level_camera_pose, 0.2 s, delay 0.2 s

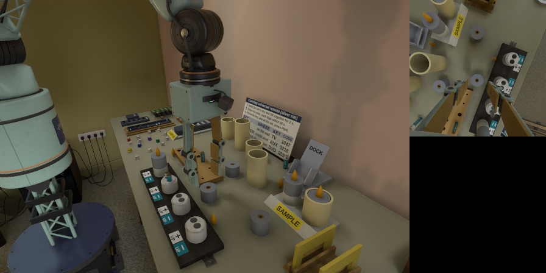R -19 340 514, -1 100 1, -79 -1 -62, 62. Base. Camera 430, -2 42 91, 100 6 0
R495585378499600501421499438062 B500500500

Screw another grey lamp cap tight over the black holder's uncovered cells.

R497587378500600500422500437062
